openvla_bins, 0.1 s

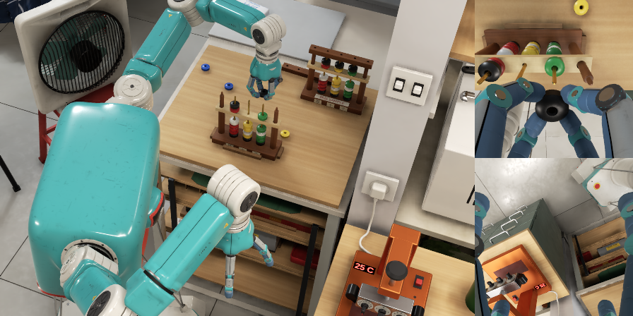R -11 193 1351, -2 65 76, 6 -76 65, 126, tips 0 -73 123, 72 0 123, 0 72 123, -72 0 123. L 73 -181 1942, -3 65 76, 91 -29 28, 22, tips 0 17 123, 19 0 123, 0 -19 123, -16 0 123. Base. Camera 2349, 3 -65 -76

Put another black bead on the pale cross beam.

128 128 128 128 128 128 255 128 128 128 128 128 128 128 128 128 128 128 128 128 131 131 128 128 128 15 128 128 128 128 128 128 128 128 128 128 128 128 128 128 128
